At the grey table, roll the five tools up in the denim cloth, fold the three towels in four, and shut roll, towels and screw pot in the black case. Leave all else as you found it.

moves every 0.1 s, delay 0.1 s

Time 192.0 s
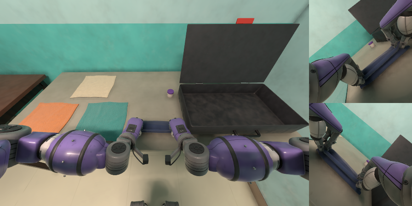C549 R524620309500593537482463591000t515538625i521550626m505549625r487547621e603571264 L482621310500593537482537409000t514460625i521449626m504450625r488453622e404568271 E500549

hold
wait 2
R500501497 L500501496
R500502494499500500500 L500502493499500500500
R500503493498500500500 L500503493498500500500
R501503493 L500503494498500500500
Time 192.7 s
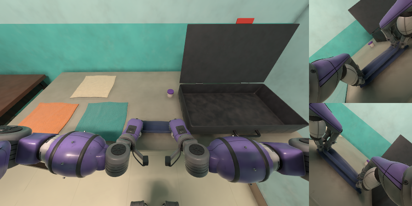C549 R523621308500593537482464592000t515538625i521550626m505549625r487547621e603571263 L482621309500593537482536409000t514460625i521449626m504450625r488453622e404569271 E500549

R501504494498500500500 L500503494498500500500e501499501
R500505495498500500500 L500504494497500500500
R500505496497500500500 L499505496497500500500
R500505496496500500500 L499506496496500500500
R500506496496500500500e499498503 L500506497496500500500
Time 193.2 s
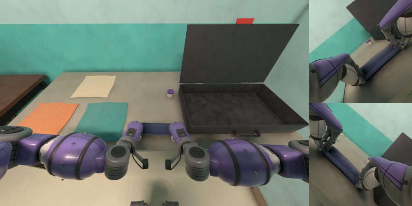C549 R524623305500595533482468593000t515538625i521550626m505549625r487547621e603572262 L482623305500595533482532407000t514460625i521449626m504450625r488453622e404569270 E500549

R500506497496500500500 L500506498496500500500
hold
R501502500 L499502500
hold
hold
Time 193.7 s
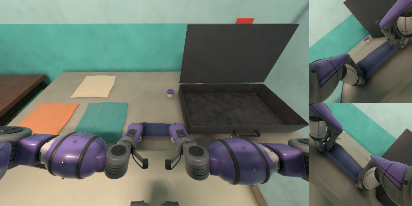C549 R523625304500596528482472595000t515538625i521550626m505549625r487547621e603571263 L482625304500596528482527405000t514460625i521449626m504450625r488453622e404569270 E500549

hold
R500500500499500500500 L500500500
R500500500497500500500t503527488i498484493m500496497r500503501 L500500499497500500500t504472488i499517493m500506497r499498500
R500500499495500500500t502512495i500500499m500505499r500508501 L500499499495500500500t502489495i500501499m500496499r499490501
R500499498495500500500t500495499i499511500m499515501r499520502 L500499499495500500500t502507499i501489500m500488500r500485501
